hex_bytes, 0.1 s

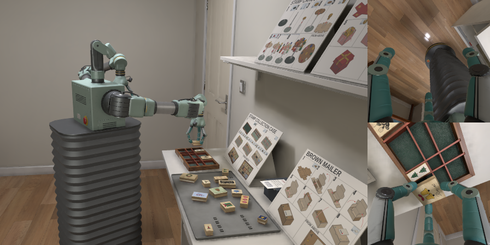R 90 609 1916, -3 99 -11, -71 5 70, 56, tips 0 -36 146, 30 18 146, -32 18 147. L -390 394 2084, 0 100 0, 100 0 -8, 142, tips 0 82 147, 71 -41 147, -71 -41 147. Base. Camera 1507, 0 25 97, 100 -2 0

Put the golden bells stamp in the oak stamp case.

8007FF813800800800B69800800800800800800800800800800800800800800800000800800800800800800800800800800800800
